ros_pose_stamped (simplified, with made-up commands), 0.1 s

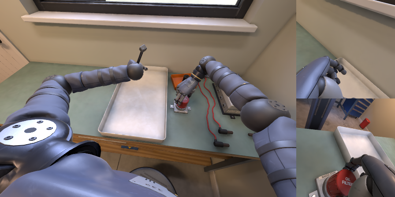R 557 24 76, 0 0 -100, -86 51 0, 57, tips 15 10 125, 23 84 126, 6 82 126, -10 40 66, -22 39 60. L 620 328 170, 77 -14 -62, -18 -98 0, 40, tips 15 -9 125, 15 -84 125, 6 -44 74, -10 -40 66, -21 -40 59. Base. Head 26 51. Camera 118 34 577, 56 28 -78, 44 -90 0
right_pose: {position: {x: 0.5573, y: 0.0241, z: 0.0758}, orientation: {x: -0.493, y: 0.870, z: 0.000, w: 0.003}}
right_gripper: {position: 0.0573}
right_thumb: {thumb_x: 0.0153, thumb_y: 0.0104, thumb_z: 0.1246}
right_index: {index_x: 0.0232, index_y: 0.0839, index_z: 0.1257}
right_middle: {middle_x: 0.0064, middle_y: 0.0815, middle_z: 0.1257}
right_ring: {ring_x: -0.0096, ring_y: 0.0400, ring_z: 0.0660}
right_little: {little_x: -0.0216, little_y: 0.0389, little_z: 0.0595}
left_pose: {position: {x: 0.6202, y: 0.3276, z: 0.1702}, orientation: {x: 0.896, y: -0.081, z: 0.436, w: 0.041}}
left_gripper: {position: 0.0396}
left_thumb: {thumb_x: 0.0149, thumb_y: -0.0094, thumb_z: 0.1247}
left_index: {index_x: 0.0152, index_y: -0.0840, index_z: 0.1254}
left_middle: {middle_x: 0.0060, middle_y: -0.0440, middle_z: 0.0741}
left_ring: {ring_x: -0.0098, ring_y: -0.0402, ring_z: 0.0661}
left_little: {little_x: -0.0211, little_y: -0.0396, little_z: 0.0591}
base: {forward: 0.0000, left: 0.0000, turn_left: 0.000}
head: {pan: 0.456, tilt: 0.893}

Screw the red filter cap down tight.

right_pose: {position: {x: 0.5579, y: 0.0233, z: 0.0766}, orientation: {x: -0.462, y: 0.887, z: 0.000, w: 0.003}}
right_gripper: {position: 0.0493}
right_thumb: {thumb_x: 0.0153, thumb_y: 0.0136, thumb_z: 0.1246}
right_index: {index_x: 0.0232, index_y: 0.0799, index_z: 0.1257}
right_middle: {middle_x: 0.0064, middle_y: 0.0755, middle_z: 0.1257}
right_ring: {ring_x: -0.0097, ring_y: 0.0399, ring_z: 0.0660}
right_little: {little_x: -0.0214, little_y: 0.0389, little_z: 0.0596}
left_pose: {position: {x: 0.6202, y: 0.3275, z: 0.1703}, orientation: {x: 0.896, y: -0.081, z: 0.436, w: 0.041}}
left_gripper: {position: 0.0392}
left_index: {index_x: 0.0145, index_y: -0.0846, index_z: 0.1252}
left_middle: {middle_x: 0.0060, middle_y: -0.0440, middle_z: 0.0742}
left_ring: {ring_x: -0.0099, ring_y: -0.0402, ring_z: 0.0656}
left_little: {little_x: -0.0208, little_y: -0.0396, little_z: 0.0591}
